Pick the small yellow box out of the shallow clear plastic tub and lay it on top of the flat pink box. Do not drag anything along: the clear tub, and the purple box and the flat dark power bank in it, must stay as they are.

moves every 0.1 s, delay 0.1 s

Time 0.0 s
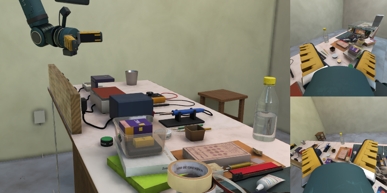C514 R496483377571507570569507428087e405417336 L461517503588507453452515413087e387436513

hold
L502501497502502502500
L504502493506504504500
L509504484511506506500
L515506474513508508500
L519508468514510509500
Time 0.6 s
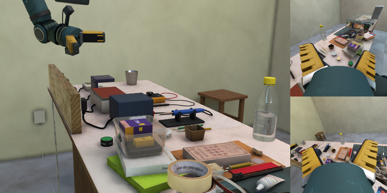C514 R496483377572507570569507428087e405417336 L463518498584518448445521419087e387434511

L520510467515510509500
L519511469515509509500
L518511468515509509460
L518512468515509509460
L519513469515509509460
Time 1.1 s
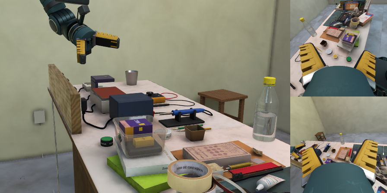C514 R496483377572507570569507428087e405417336 L473523482570543443430529435087e393431505

L519513469514509509500
L518514469514509509460
L518515469515509509460
L518515470515509509460
L518516470515509509500
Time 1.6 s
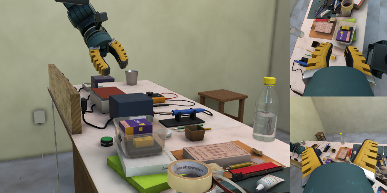C514 R496483377572507569569507428087e405417336 L484532464549571449414531460023e406431497

L518517470515509509500
L517517471514509508500
L516518471514509509500
L516519471515509509500
L517521470516509509500
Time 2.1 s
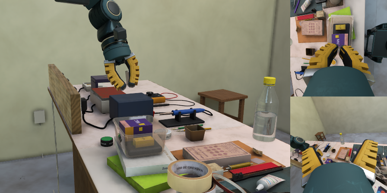C514 R496483377572507569569507428087e405417336 L493541448528589464404524484007e424432473

L516522472515509509500
L515522474514509509500
L513521478514509508500
L511519482515509508500
L507514488513508507500
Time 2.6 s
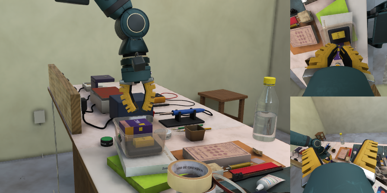C514 R496483377572507569569507428087e405417336 L501553434508599487401509505007e437443440

L504510492510507506500
L502505497506504504500
L501502499
L500500499501500500500
hold
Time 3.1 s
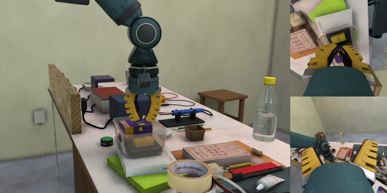C514 R496483377572507570569507428087e405417336 L503556431500600500401500514007e440451427

hold
L500507498
L500518494
L500522493
L500519496
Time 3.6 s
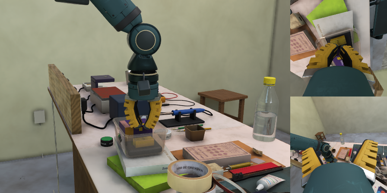C514 R496483377572507570569507428087e405417336 L503561429500600500401500514007e441453426

L500514499
L499510500
L500506500
hold
L500502501500500500497
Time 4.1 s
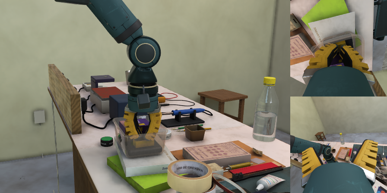C514 R496483377572507570569507428087e405417336 L503567429500600500401500514007e443458425

hold
hold
hold
L500501500500500500504
L500501500500500500497
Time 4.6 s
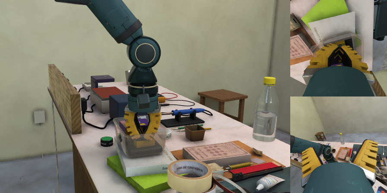C514 R496483377572507570569507428087e405417336 L503567429500600500401500514000e443458425

L500502500500500500507
hold
L500502500500498500500
L500502500500491500500
L499502501500484501500
